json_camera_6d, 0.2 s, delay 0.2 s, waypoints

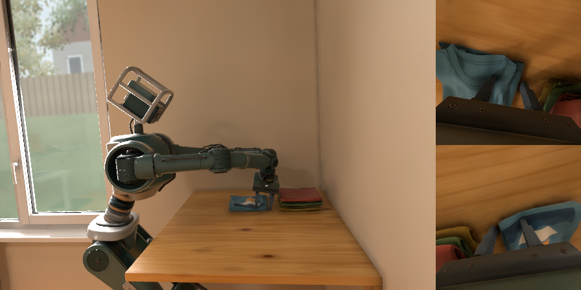R 199 270 1426, -8 97 24, -99 -11 11, 50. L 218 254 1564, -11 99 8, 98 12 -14, 52. Base. Camera 451, -6 -99 -11
{"right": {"position": [0.199, 0.270, 1.426], "rotation": [-0.138, 0.232, -0.963, -0.987, -0.114, 0.114], "gripper": 0.050}, "left": {"position": [0.218, 0.254, 1.564], "rotation": [0.144, -0.067, 0.987, 0.984, 0.117, -0.136], "gripper": 0.052}, "base": [0.000, 0.000, 0.000]}

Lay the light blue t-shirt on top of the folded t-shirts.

{"right": {"position": [0.200, 0.274, 1.428], "rotation": [-0.138, 0.234, -0.962, -0.981, -0.165, 0.101], "gripper": 0.040}, "left": {"position": [0.220, 0.258, 1.564], "rotation": [0.141, -0.067, 0.988, 0.977, 0.172, -0.128], "gripper": 0.040}, "base": [0.000, 0.000, 0.000]}
